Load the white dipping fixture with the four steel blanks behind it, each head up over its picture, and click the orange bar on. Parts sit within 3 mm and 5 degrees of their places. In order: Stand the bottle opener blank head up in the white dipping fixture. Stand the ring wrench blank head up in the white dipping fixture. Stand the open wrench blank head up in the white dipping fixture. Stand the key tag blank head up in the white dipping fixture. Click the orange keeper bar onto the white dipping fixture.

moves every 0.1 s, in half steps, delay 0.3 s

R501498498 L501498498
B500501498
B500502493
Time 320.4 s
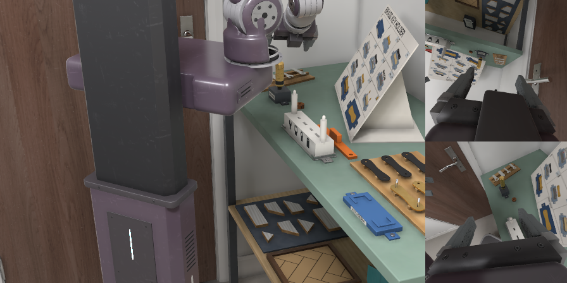C525 R540617649488565575599508509094e534512600 L453633707575561527464503593094e411530687

R500500500 B500505487
B500507480
B500509473
B501512467
B501514460
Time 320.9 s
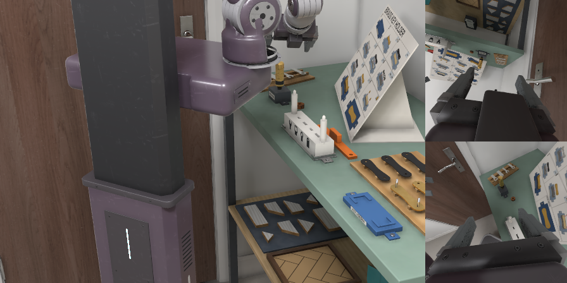C525 R540617648490565575599509506094e533512599 L455633708575561525466503594094e412530688

B501516454
B501518450
B501520445
B501521439
B501523434
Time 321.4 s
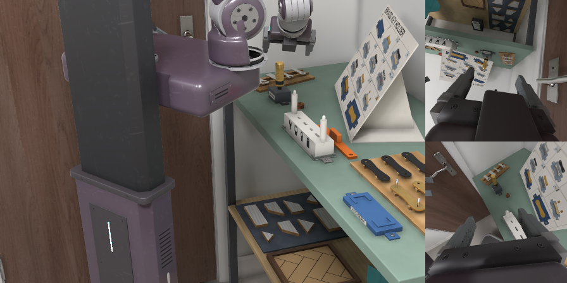C525 R540617641501565576599508491094e527512594 L465633713578561513481503598094e419530699

B502524430
B502525428
B502526425
B502527422
B502528420
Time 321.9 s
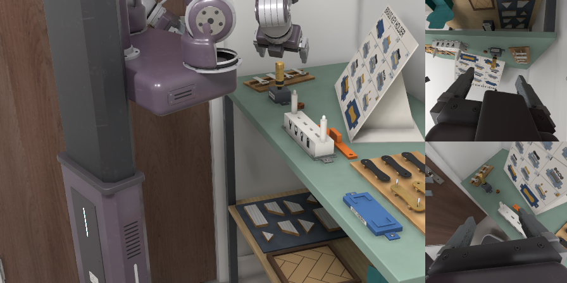C525 R537617629520565573594508467094e513512587 L482633717579561493506503600094e434530715

B502529418
B503529418
B503529417
L502500501 B502529417
B502528418
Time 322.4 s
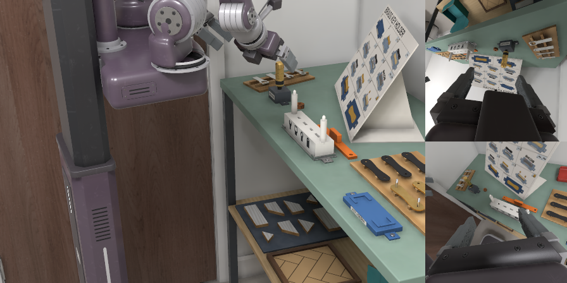C525 R530617616541565563579508440094e495512583 L504633717573561470536503593094e457530729

B502528420
B502528421
B502527424
B502525427
B502524430
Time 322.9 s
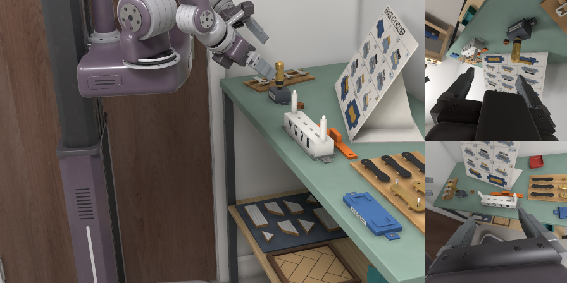C525 R518617605560565546554508416094e472512586 L528633709559561447565503576094e491530736

B502523434
B502522438
B501520444
B501518449
B501516454
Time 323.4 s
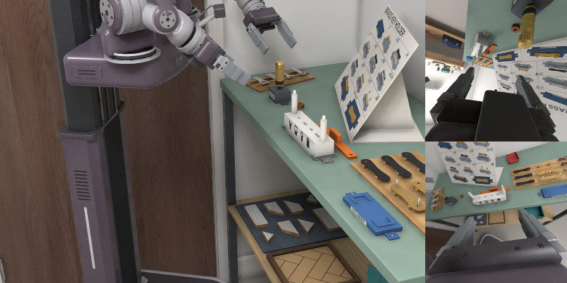C525 R507617599570565528530508405094e457512594 L544633697543561433583504556094e515530733

B501514459
B500512466
B500510472
B500507478
B500505485
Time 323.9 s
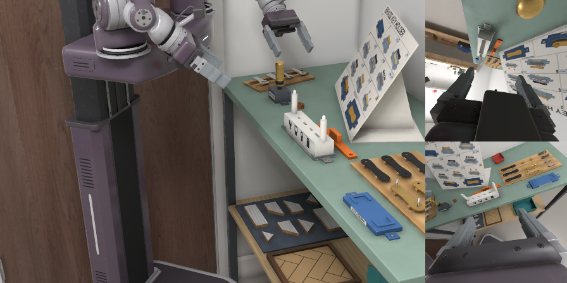C525 R499617598574566516514508401094e449512600 L552633687531561427591504541094e530530728

B500503492
hold
hold
R501508484498500501500 L493500509508510494460
R501516467494500505500 L486502521518522487460
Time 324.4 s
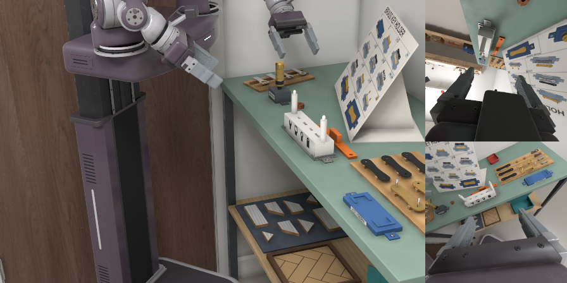C525 R496617597575566512509508401094e447512603 L554633684527561425593504536094e534530726

R502522457494500507500 L483502530524530480460
R504524451494500507500 L479502538529536477482
R504522457494500505500 L480504542534540475500
R501516467495502503500 L481506544534544475500
R499508481 L480506546534544475500
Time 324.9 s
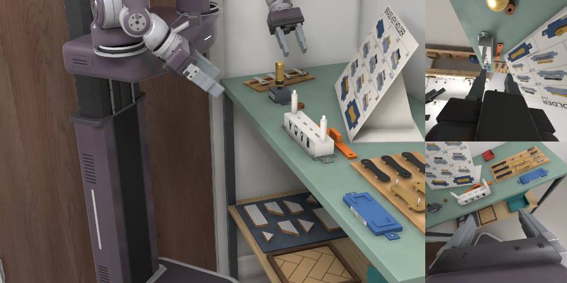C525 R497621588572569510509505401094e449514596 L550634691521570432598486515036e529526727

R499500496498500501500 L482504549534544475500
L483506551536546477500
L486508550535546479500
L486508550532546482500
L486510550532548484500
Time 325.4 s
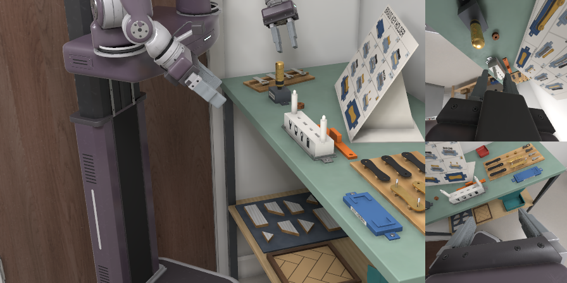C525 R498624584571570508509502400094e450516594 L546636704516585450588465467036e522520725

L486512548533550487500
L484512547532552489500
L484514547529554492500
L484516547529554494500
L483518543528554498500
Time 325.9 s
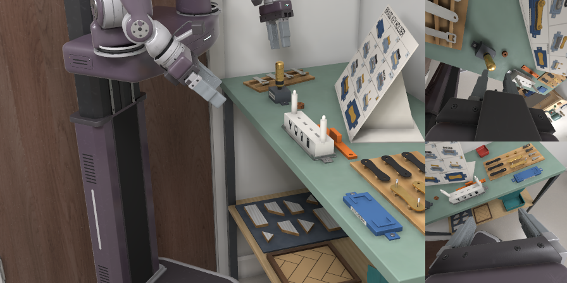C525 R498624584571570508508502400094e450516594 L543638716512594469560468427036e518518725

L482520541527554500500
L481522538526554503500
L480522534523554509500
L485518523516542509500
R500500500 L493514509509528505500e532508511
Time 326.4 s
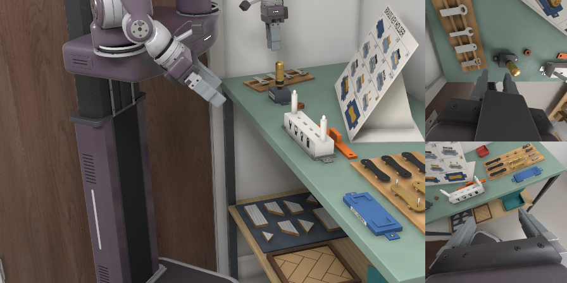C525 R498624584571570508508502400094e450516594 L538643729505599490514489402036e519519725

L492512506505520504500
L485512508507518506500
L489508509509518507500
L488508513510526507500
L486518519513540512500
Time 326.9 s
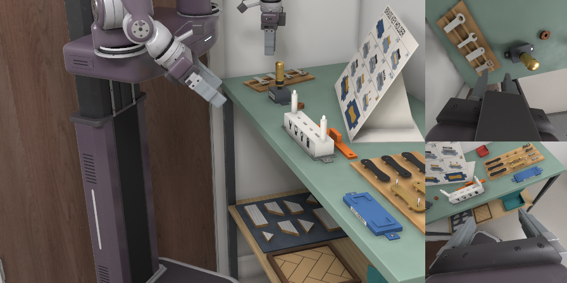C525 R498624584571571508508502400094e450516594 L536648734498600500483499402036e528521729

L483526522516550517500
L483526522515554521500
L484526520514554523500
L484526520514554523500
L488526519514550523500
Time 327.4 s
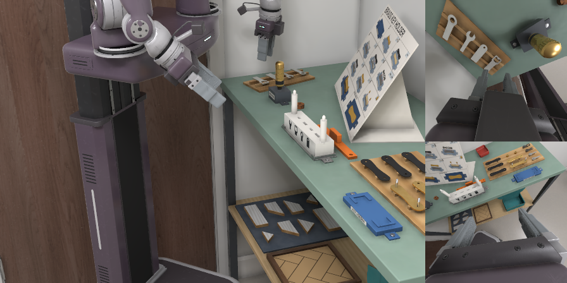C525 R498624584571570508508502400094e450516594 L532653739489598514449507414036e523529723

L491526516513542520500
L492530512510530515500
L496536507506518508500
L498534501503510503500
L498518501
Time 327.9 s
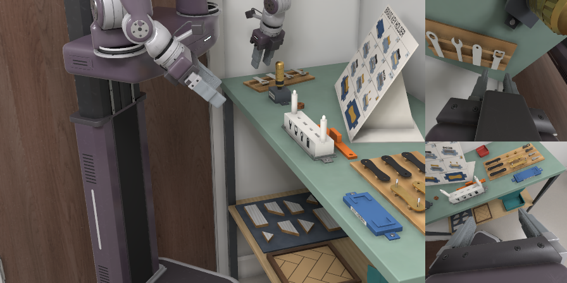C525 R498624584571570508508502400094e450516594 L529662744479591535415501447036e528542719

L500502500500500500500
L498498499
hold
hold
hold
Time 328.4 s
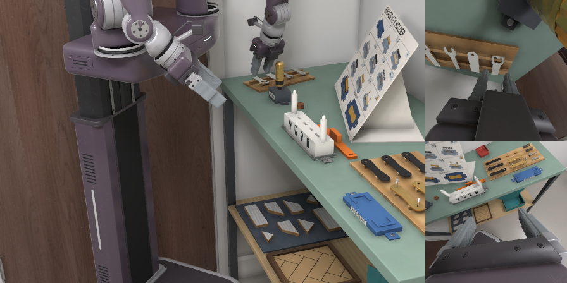C525 R498624584571570508508502400094e450516594 L529667745479591537413500451036e530547719

R498498499
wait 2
L499512504500498500500
L498524508
L498526508500498500500
L498520506
L499514502
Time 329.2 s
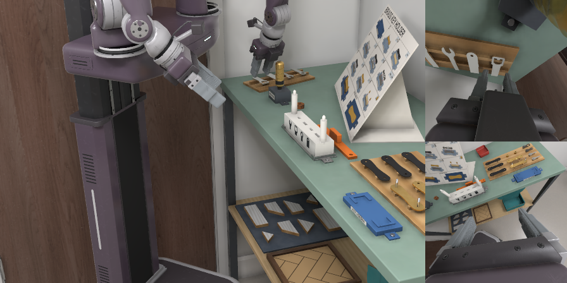C525 R498624584571570508508502400094e450516594 L528670745478591537413500450036e530550720

L498510499
hold
hold
hold
L500498500500500500464
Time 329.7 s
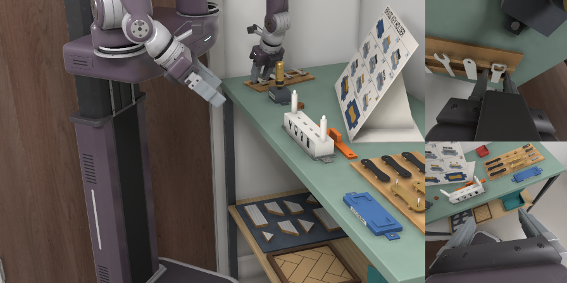C525 R498624584571570508508502400094e450516594 L528674746478591537414500449036e531553721

hold
L498500499
hold
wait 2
L505474497497498495500
L517450492493496490500
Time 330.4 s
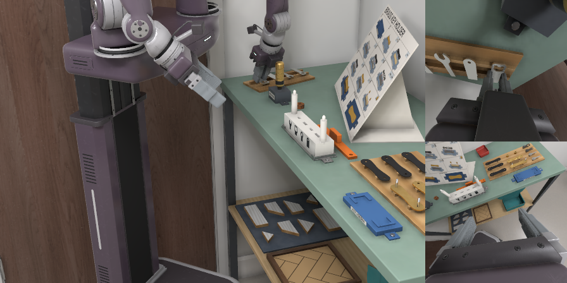C525 R498624584571570508508502400094e450516594 L528674746478591537414500449017e531553721

L536444483483492479500
L553448474476488468500
L570450466470484458500
L579450458465482455500
L578448447462482452500
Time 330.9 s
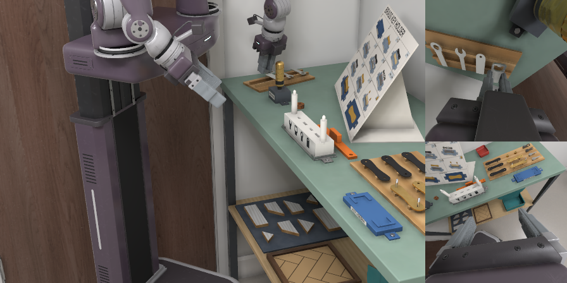C525 R498624584571570508508502400094e450516594 L534664743489595528416506446017e527544721

L573448436461480453500
L563446420464480458500
L550448406466480465500
L540454399468480472500
L530458396471478477500
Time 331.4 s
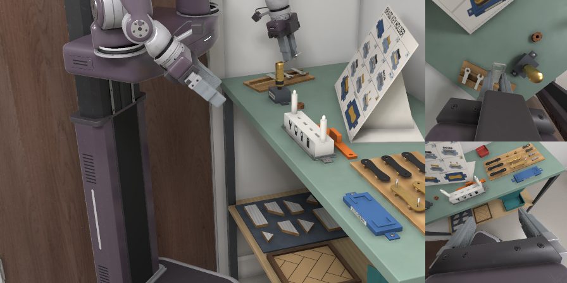C525 R498623584571570508508502400094e450516594 L555649726530595495434517427017e520528721

L520464393476478483500e483484443
L514468394481478486500e491486437
L506474393486476490500e493486429
L495480394492474491500
L484486397496472491500
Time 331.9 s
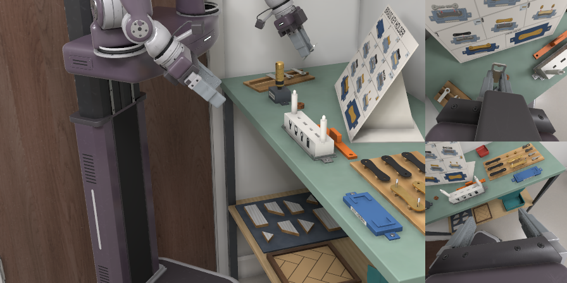C525 R498623584571570508508502400094e450516594 L563638698550585483454510412017e515523706

L475490399499470489500
R498498501 L466496403500470485500
L464500407499468481500
L460506407498468477500
L457516411500468473500
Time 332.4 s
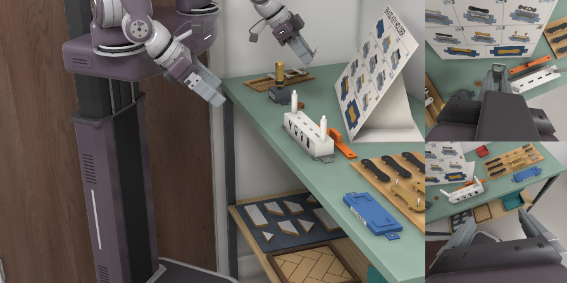C525 R497624584571570507508502400094e450516593 L559635672560580494479509403017e510522688

L459528417497468466500
L463540425494470463500
L475550443494476463500
L492556464495484467500
L510554486496490478500
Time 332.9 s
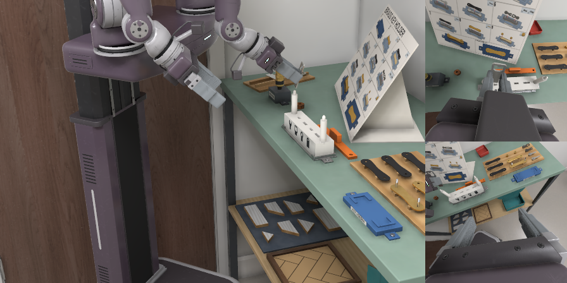C525 R497624583571570507508502400094e450516594 L547641645579558517516507402017e497540649

Re500500500 L523546498498494487500e516566459
L532538505498498493500
L533530507499500498500
L521516508
hold
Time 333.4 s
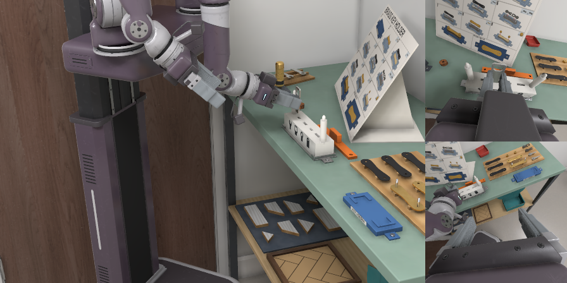C525 R497624584571570508508502400094e450516594 L548654640587543525527501404017e494560637

hold
hold
hold
hold
L501498502
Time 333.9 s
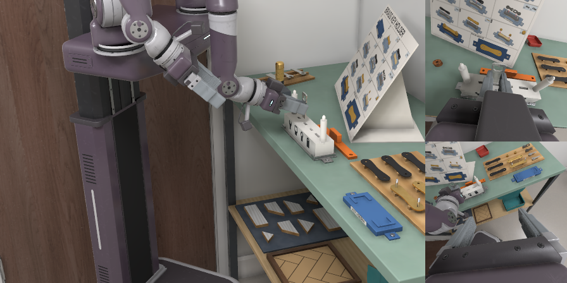C525 R497624584571570508508502400094e450516594 L552657640587542524527500404017e498565636

hold
L501498504
hold
hold
L499498502
L499500502
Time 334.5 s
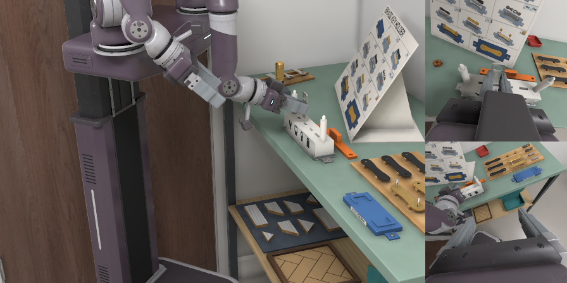C525 R497624584571570508508502400094e450516594 L552657641587542524527500404017e499565636

L500504500498498499500
L501508498
L501510498498498499500
L501510498498498499500
L501508498
L500506500
L499506502
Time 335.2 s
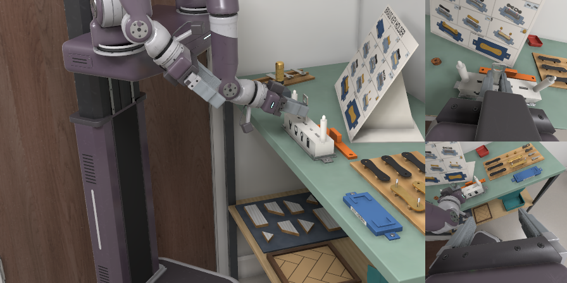C525 R497624584571570508508502400094e450516594 L552659640587542525528499404017e499567635

L499506504
L499508504
L499508502
L499510502
L499510502
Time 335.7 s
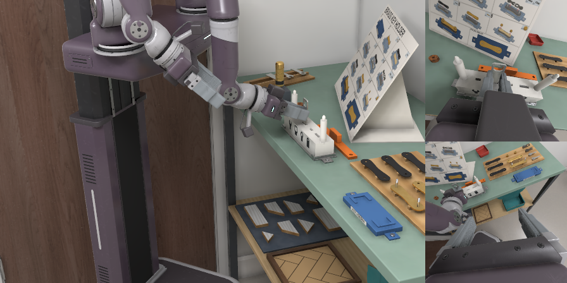C525 R497624583571570508508502400094e450516594 L552661639587542525529499404017e499569635

L499508502
hold
hold
L499498504500500500512
hold
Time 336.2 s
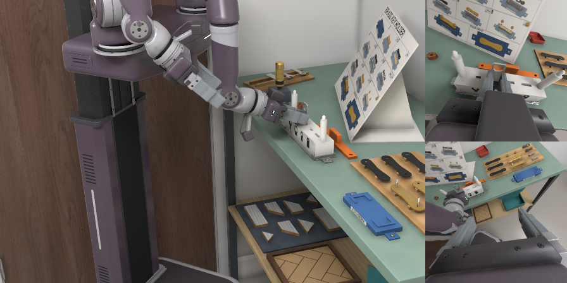C525 R497624584571570508508502400094e450516594 L552664639587542525529499404017e499572635

hold
L486488498
L466474494499502504507
L463454498501508511500
L475436507503514520500
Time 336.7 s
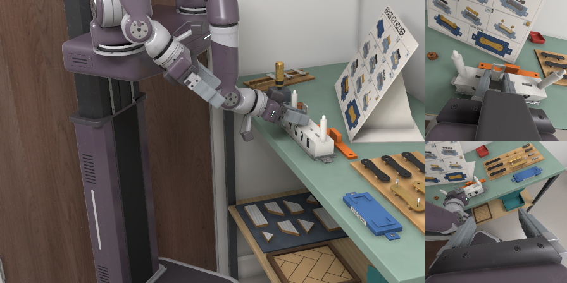C525 R497624584571570508508502400094e450516594 L552664639587542525529499404029e499572635

L497426524504522528500
L517424540507530535500
L533440557505538539500
L544462571503542540500
L545484582503542538500
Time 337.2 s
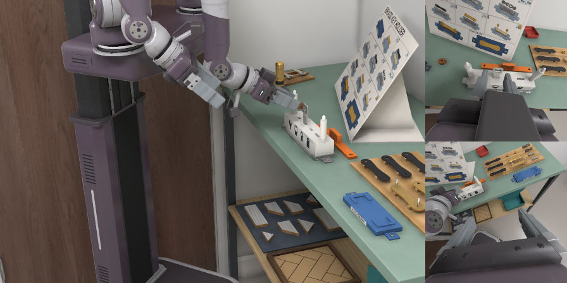C525 R497624583571570508509503400094e450516594 L547648641581557514514505401036e499544645

L542500585500542535500
L539512588497540530500
L534518593499536525500
L527522595500534521500
L522524598501530519500
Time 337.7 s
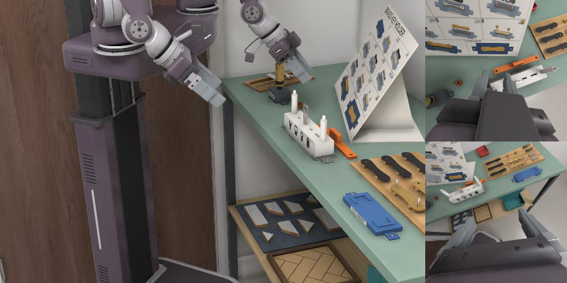C525 R498624584571570508509502400094e450516593 L559642662556582487471505404036e519527680

L512526601506526516500
L508526602509524513500
L503528605515522515500
L498528608520520516500
L494526609526518518500
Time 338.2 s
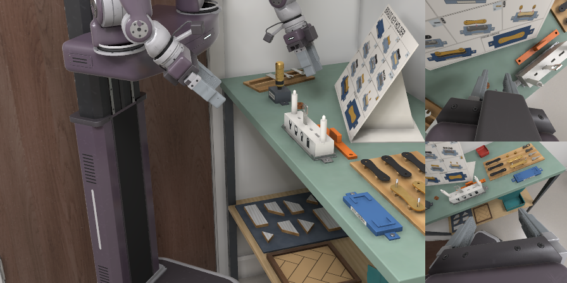C525 R498623584571570508509502400094e450516593 L565648687536590476446499416036e531529701

L492526608530518519500
L494520592530514519500
L497510568526510518500
L499506554523508515500
L498506549521508514500
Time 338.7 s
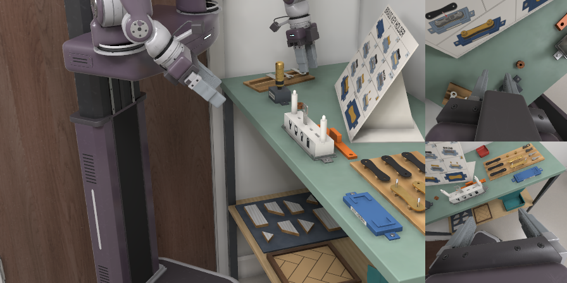C525 R498623584571570508509502400094e450516593 L564657720515599492430505429036e542533721

L495506555524508517500
L492506577533512528500
L491504595541514537500
L495502598543514539500
L497500589541514537500
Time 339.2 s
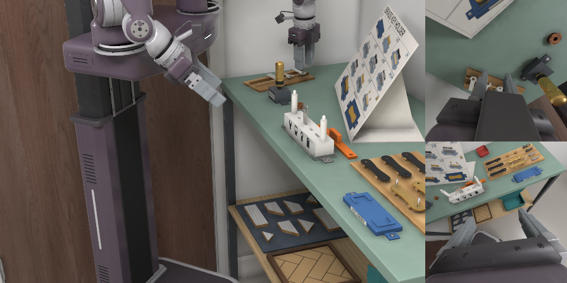C525 R498623584571570508508502400094e450516594 L563660737499599514424508436036e548536724

L498504570536512533500
L500512552528510527500
L499526531518506516500
L500532515510504507500
L501520502505502504500
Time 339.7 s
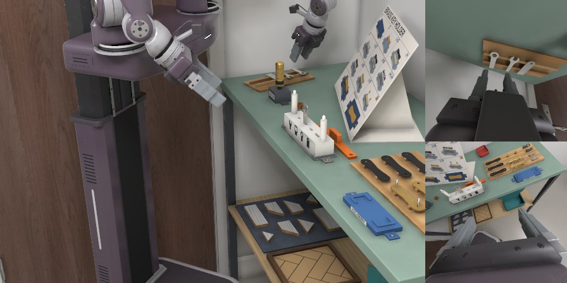C525 R498623584571570508508502400094e450516594 L561661760473584547416502446036e554548726

hold
hold
hold
hold
hold
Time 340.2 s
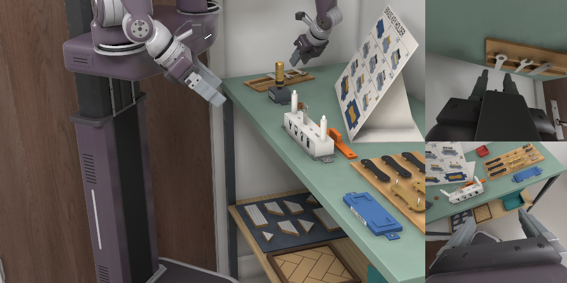C525 R498623584571570508508502400094e450516594 L562666765467577555414500449036e557558726

L497498497
hold
hold
L497510497
L497524497500502500500
L499526498
